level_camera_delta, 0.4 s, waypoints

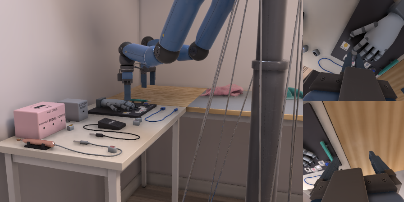R -18 286 1809, 0 100 0, 44 0 90, 94. L -115 306 1545, 0 100 0, -6 0 100, 15. Base. Camera 387, 0 21 98, 100 0 0

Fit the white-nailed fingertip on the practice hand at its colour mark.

R500500500 L550522556500545500485 B500500500
